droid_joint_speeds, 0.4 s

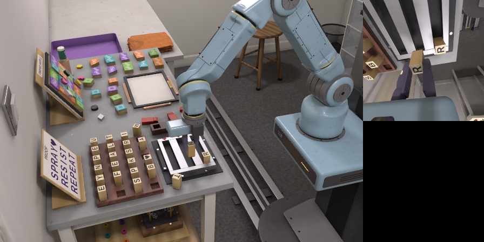R joints -8 31 4 105 -16 51 -92, 546 88 80, 0 0 -100, -100 -3 0, 20. Torso joints 504. Base. Camera 779 939 794, -18 -79 -58, -97 25 -3

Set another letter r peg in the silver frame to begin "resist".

[0.00, 0.08, 0.00, 0.04, 0.03, -0.14, 0.05, 1.00, 0.000, 0.000, 0.000, 0.000]
